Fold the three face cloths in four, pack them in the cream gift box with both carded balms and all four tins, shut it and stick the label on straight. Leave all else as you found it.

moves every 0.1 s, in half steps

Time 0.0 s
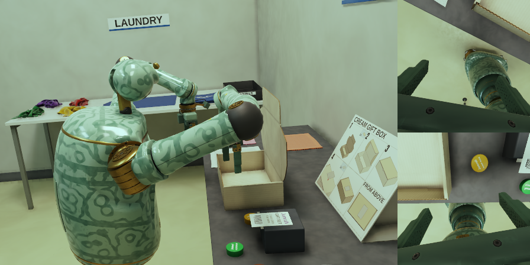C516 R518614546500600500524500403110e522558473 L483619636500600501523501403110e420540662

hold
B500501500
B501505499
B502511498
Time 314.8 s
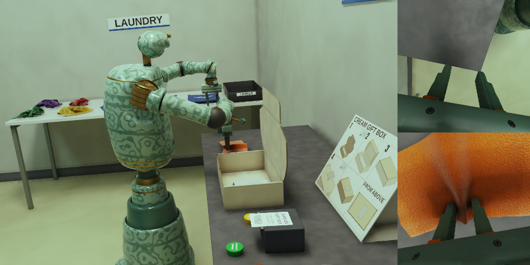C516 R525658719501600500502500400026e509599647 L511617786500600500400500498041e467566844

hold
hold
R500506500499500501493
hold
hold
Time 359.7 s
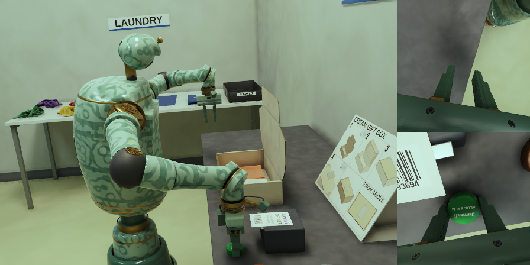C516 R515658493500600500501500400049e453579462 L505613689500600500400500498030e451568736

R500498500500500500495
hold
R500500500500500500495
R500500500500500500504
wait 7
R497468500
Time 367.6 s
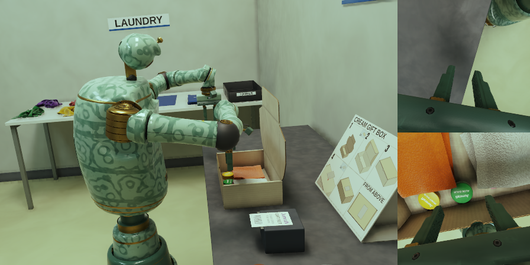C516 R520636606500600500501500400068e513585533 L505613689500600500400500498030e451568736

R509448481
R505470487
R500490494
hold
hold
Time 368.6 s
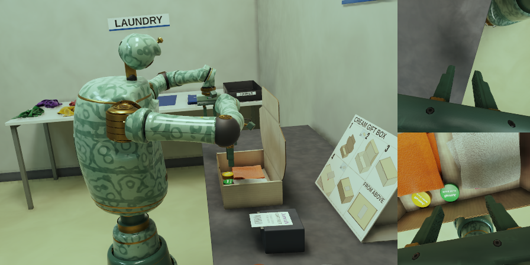C516 R520631596500600500501500400068e513579525 L505613689500600500400500498030e451568736

R495498426e484504430
R496498425499500499500e479506427
R496498422e475504425
R498498418
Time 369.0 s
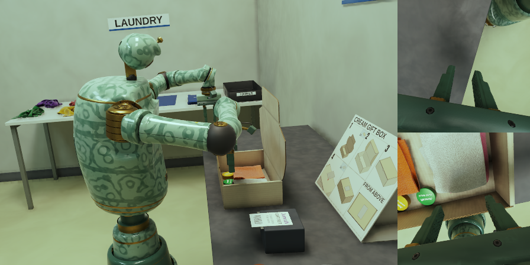C516 R519630580501600500502500400068e509580510 L505613689500600499400500498030e451568736

R497498414
R498498409
R498498407
R498500401e441508421
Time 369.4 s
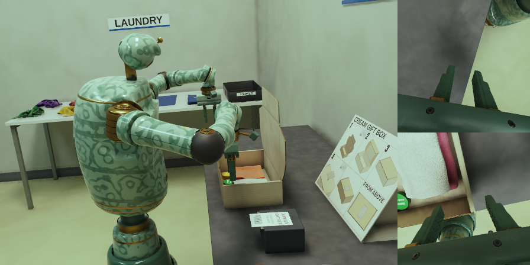C516 R519630560501600500501500400068e499579493 L505613689500600499400500498030e451568736

R500500397
R500500391
R500498391
R502500390
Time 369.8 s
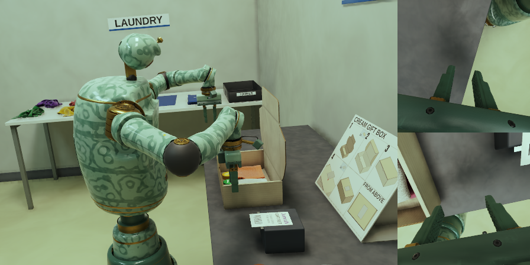C516 R519630537501600500502500400068e483580477 L505613689500600500400500498030e451568736

R503500388
R505500387
R506500386500500500500
R508502387
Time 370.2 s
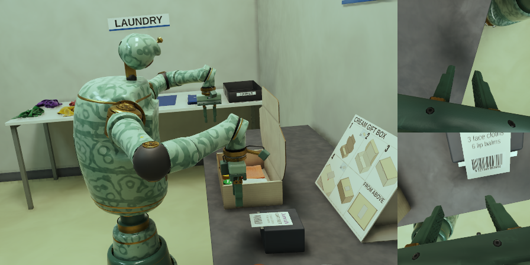C516 R520630513501600500502500400068e466577466 L505613689500600500400500498030e451568736

R510502390
R510504398499500501500
R510504404
R511504411
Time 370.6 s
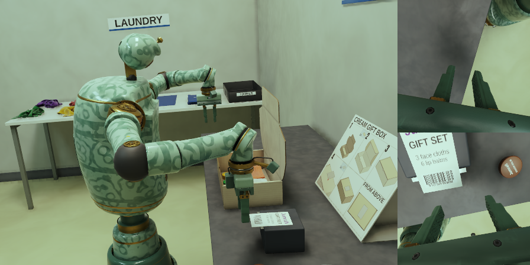C516 R522631492500600500502500400068e456575463 L505613689500600500400500498030e451568736

R511504417
R510506425
R510510434
R512524440
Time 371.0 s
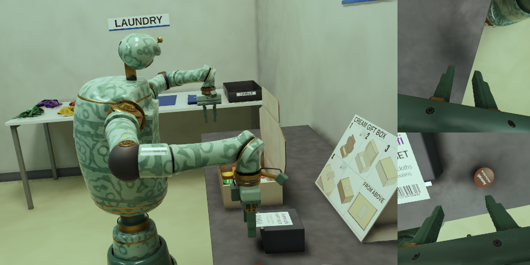C516 R525633476500600500502500400068e453574462 L505613689500600500400500498030e451568736

R514538444
R515548448
R515548454
R510530472
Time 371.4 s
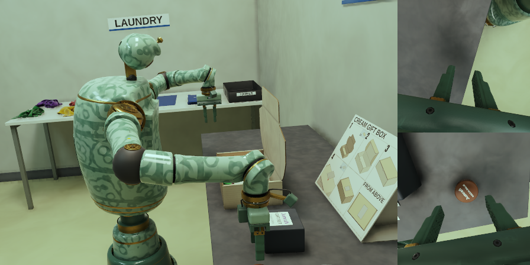C516 R527643465500600500502500400068e455577463 L505613689500600500400500498030e451568736

R502510490
hold
hold
hold
hold
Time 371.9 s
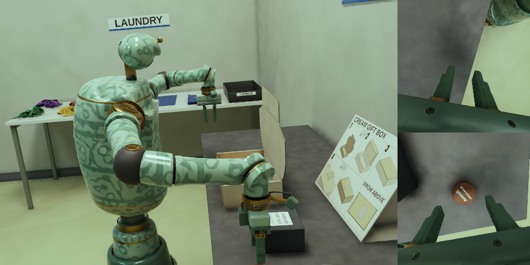C516 R528643465500600499502499400068e455577463 L505613689500600500400500498030e451568736

R501518501
R501536501
R500548500
R500546497
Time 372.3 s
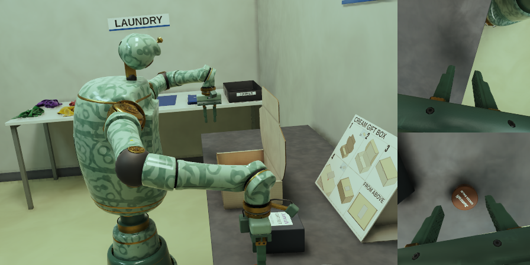C516 R528650465500600499502499400068e457579463 L505613689500600500400500498030e451568736

R499546499503500500500
R500542500
R500526500
R500508500
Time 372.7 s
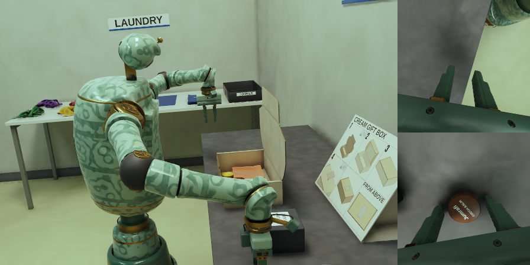C516 R528658465500600501502501400068e458582464 L505613689500600500400500498030e451568736

hold
hold
R500498500500500500495
hold
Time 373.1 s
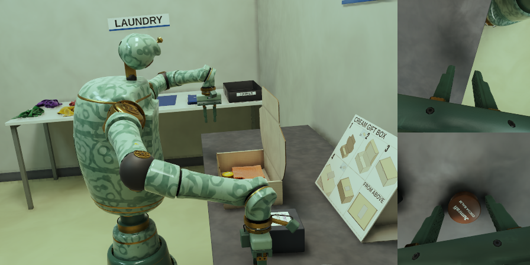C516 R528658465500600501502501400067e458582464 L505613689500600500400500498030e451568736

hold
R499500501500500500495
hold
R499500499500500500495
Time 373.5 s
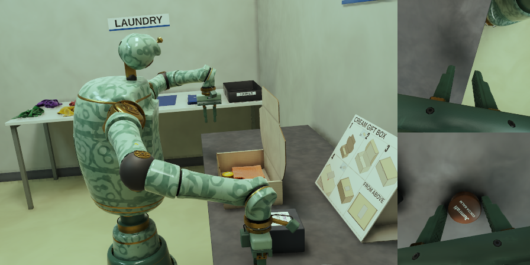C516 R528658465500600501502501400058e458582464 L505613689500600500400500498030e451568736

hold
R500498500500500500495
hold
R500498500500500500495
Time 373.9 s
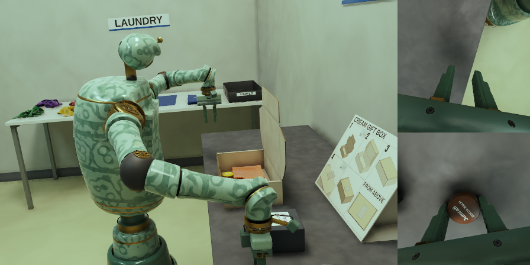C516 R528658465500600501502501400049e458582464 L505613689500600500400500498030e451568736

hold
R499500501500500500495
R499500501500500500504
hold
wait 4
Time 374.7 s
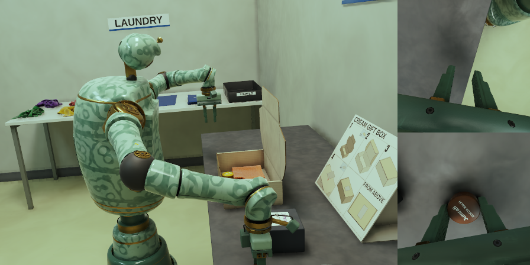C516 R528658465500600501502501400048e458582464 L505613689500600500400500498030e451568736

hold
hold
R500466500
R497436500499498499500
R496424501
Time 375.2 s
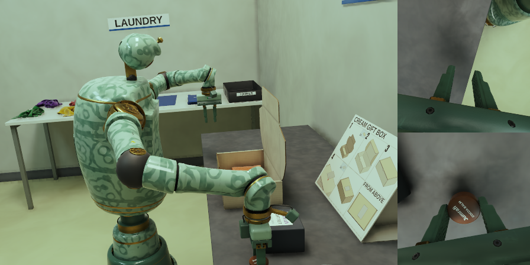C516 R528650465501600500502500400048e457579463 L505613689500600500400500498030e451568736

R493432501499500501500
R491442505
R488452514
R480456532500500500500
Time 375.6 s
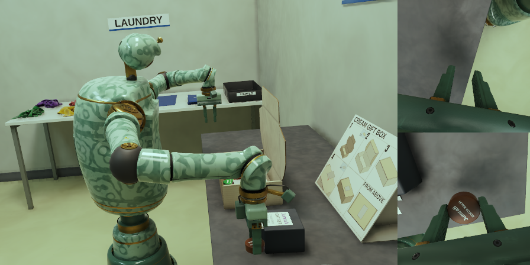C516 R526638467500600500502500400048e454576462 L505613689500600500400500498030e451568736

R471458551
R463464572
R465470586
R475480591
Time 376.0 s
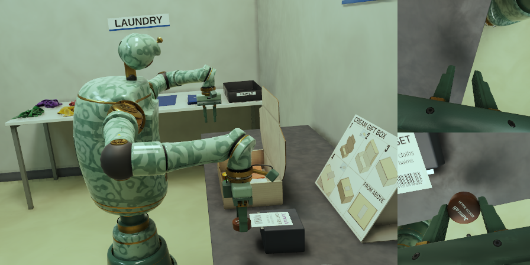C516 R519631482501600499502499400048e449573461 L505613689500600500400500498030e451568736

R483488591
R490496593
R496500593
R497500598e552514515
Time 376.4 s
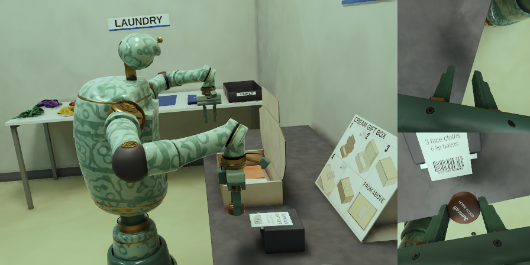C516 R517630502500600499502499400048e455575462 L505613689500600500400500498030e451568736

R496500599500500500500e559510519
R497500603
R497500606
R498498608
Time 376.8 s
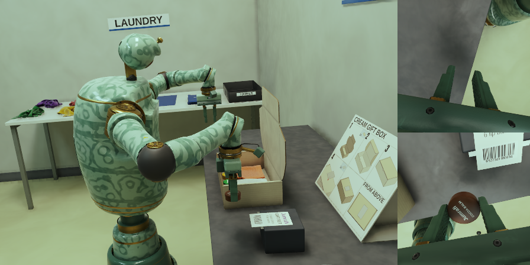C516 R517630524500600499502499400048e469578467 L505613689500600500400500498030e451568736

R498500610
R498500613
R497500612
R498498610501500499500
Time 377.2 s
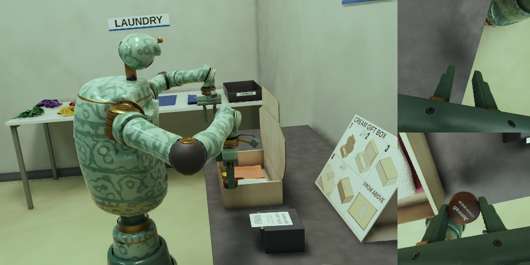C516 R517630548500600499502499400048e487580479 L505613689500600500400500498030e451568736

R498498610
R497500609e569506586
R498500605
R498500605
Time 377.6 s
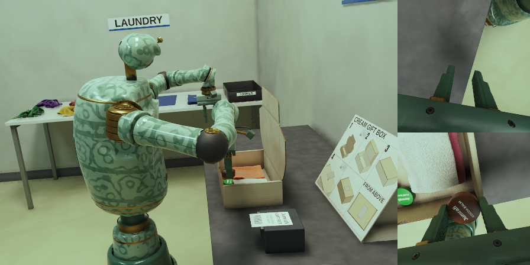C516 R517630571500600499502499400048e502580497 L505613689500600500400500498030e451568736

R500500600
R499500596e537502588
R499500591e529506585
R501500586e522504583
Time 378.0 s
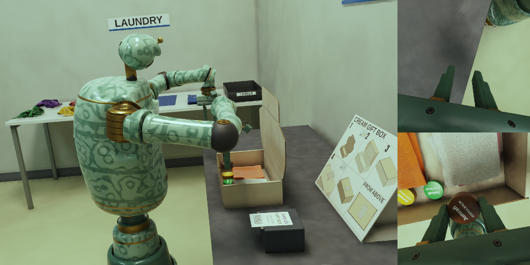C516 R516631591500600499502499400048e511580517 L505613689500600500400500498030e451568736

R502498582e515500578
R501498578e511500574
R500500574e507500572
R501502569e503502568
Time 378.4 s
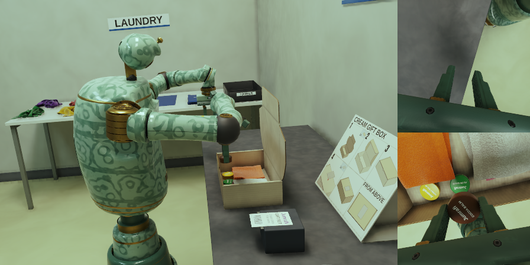C516 R516631608500600499502499400048e514580534 L505613689500600500400500498030e451568736

R501502567e499504564
R500512562
R502522558
R505532555
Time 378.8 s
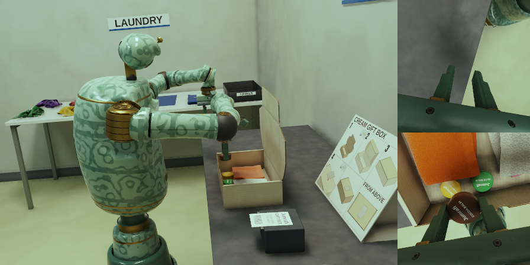C516 R517634621500600499502499400048e513581547 L505613689500600500400500498030e451568736

R504536551
R503524533
hold
hold
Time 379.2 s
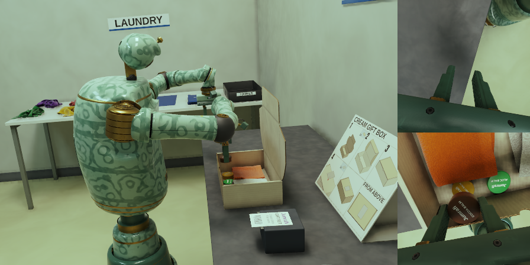C516 R517638627500600499502499400048e511585554 L505613689500600500400500498030e451568736

R500500497
hold
hold
R501516499
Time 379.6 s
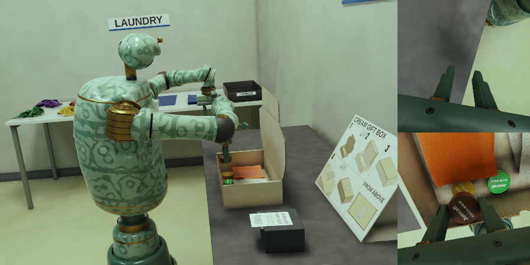C516 R517638627500600500502500400048e511585554 L505613689500600500400500498030e451568736

R501532499
R500540500
R501540501e491534502
R501538501
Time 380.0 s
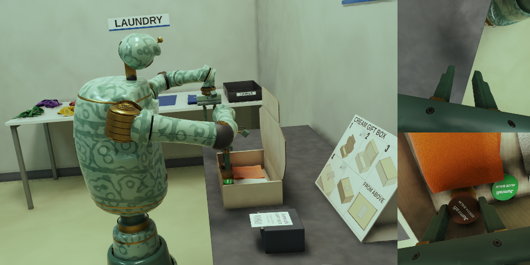C516 R518647627500600499502499400048e510591554 L505613689500600500400500498030e451568736

R500536500
R499522499
hold
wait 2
R500500500
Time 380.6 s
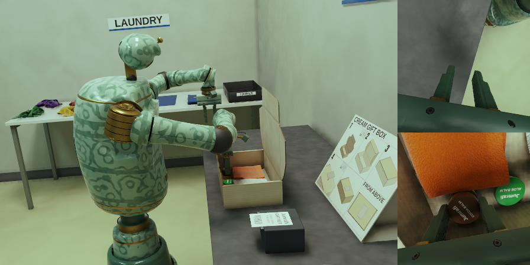C516 R518651627500600500502500400048e509594555 L505613689500600500400500498030e451568736

R500502500
R499502501
R499504501
R500504500
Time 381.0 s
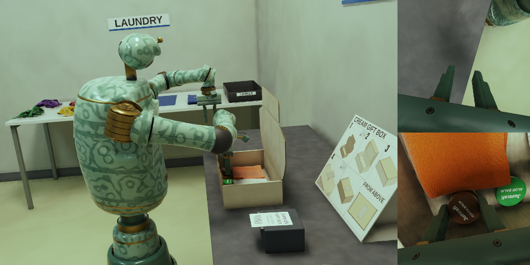C516 R518652627500600500502500400048e509595555 L505613689500600500400500498030e451568736

R500504500
R499504499
R497504500
R499498499
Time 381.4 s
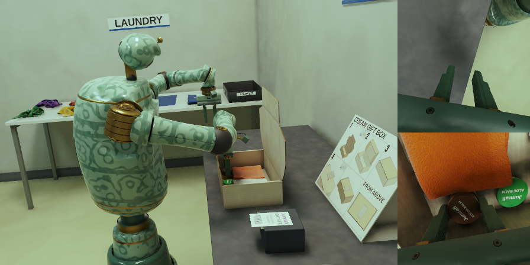C516 R518652627500600500502500400048e509595555 L505613689500600500400500498030e451568736

hold
R500500500
hold
hold
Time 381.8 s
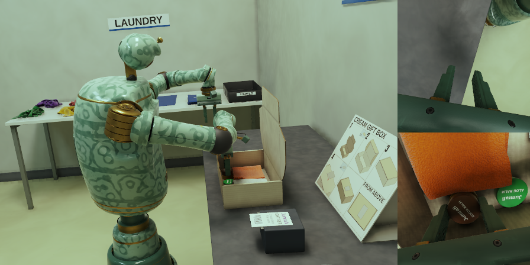C516 R518652627500600500502500400048e509595555 L505613689500600500400500498030e451568736

hold
R499500499500502500510
hold
hold
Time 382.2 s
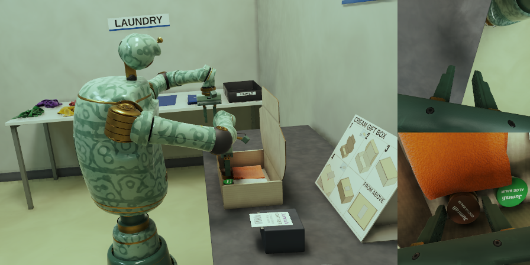C516 R518652627500600500501500400058e509595555 L505613689500600500400500498030e451568736

R500498500
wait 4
R500480500
R500460500503498500500
R499446499
